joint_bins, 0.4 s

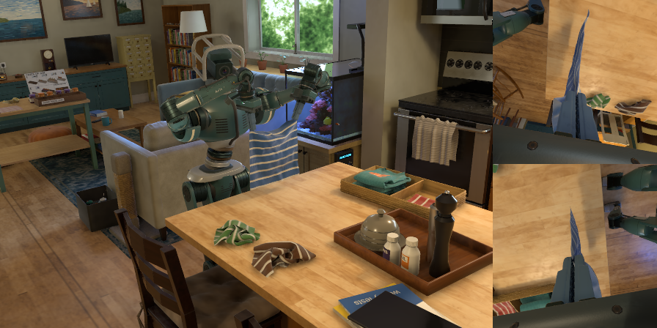R joints 116 32 -81 94 118 -103 -23, 415 -98 328, 0 13 -99, -100 -3 0, 3. L joints 120 51 -90 103 130 -82 -32, 411 134 326, 2 -50 -87, 100 3 1, 2. Torso joints 458. Base. Camera 1955 -1211 843, -77 54 -33, 59 81 -5

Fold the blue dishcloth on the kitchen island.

128 127 128 128 128 128 128 11 128 129 128 128 128 128 127 1 128 128 131 128
